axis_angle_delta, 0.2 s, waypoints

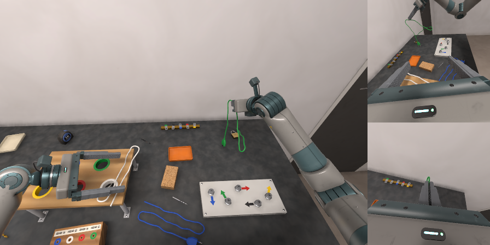R 753 -278 293, 82 8 -57, 10 -99 0, 4. L 451 207 246, 28 -87 -41, -95 -31 0, 128. Base. Head -3 43. Camera 137 -4 760, 73 -4 -68, -5 -100 0

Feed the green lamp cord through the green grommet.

right position: -1.6 0.1 6.3; rotation: 0.27 -0.96 0.00 1.5; gripper: 0.0
left position: 0.0 0.0 0.0
